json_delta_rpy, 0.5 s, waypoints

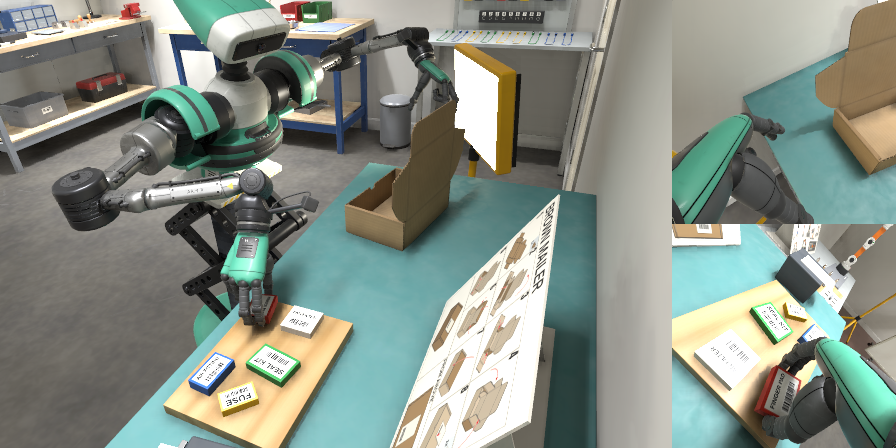R 485 -438 46, 2 0 -100, 38 -93 1, 55, tips 15 10 124, 24 80 125, 7 80 125, -10 41 57, -22 41 51. L 485 311 186, -2 -43 -90, -100 7 -1, 96, tips 15 12 123, 24 -106 124, 6 -106 125, -10 -40 66, -21 -39 60. Base. Camera 972 -897 616, -48 70 -53, 84 54 -5

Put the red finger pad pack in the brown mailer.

{"right": {"position": {"x": 8.8, "y": 61.0, "z": 72.2}, "rotation": {"roll": 0.0, "pitch": -0.2, "yaw": 8.4}, "grip": 0.42, "thumb": {"thumb_x": 1.1, "thumb_y": 19.7, "thumb_z": -2.0}, "index": {"index_x": -0.8, "index_y": -9.5, "index_z": -0.9}, "middle": {"middle_x": -0.2, "middle_y": -8.5, "middle_z": -1.7}, "ring": {"ring_x": -0.6, "ring_y": 2.6, "ring_z": -0.6}, "little": {"little_x": 0.3, "little_y": 0.1, "little_z": -0.3}}, "left": {"position": {"x": -0.2, "y": 0.2, "z": 0.2}, "thumb": {"thumb_x": 0.6, "thumb_y": 0.5, "thumb_z": 0.1}, "index": {"index_x": -0.1, "index_y": 0.0, "index_z": 0.2}, "middle": {"middle_x": 0.1, "middle_y": -0.2, "middle_z": 0.0}, "little": {"little_x": 0.3, "little_y": -0.1, "little_z": -0.1}}, "base": {"forward": 0.1, "left": 0.0, "turn_left": 0.0}}
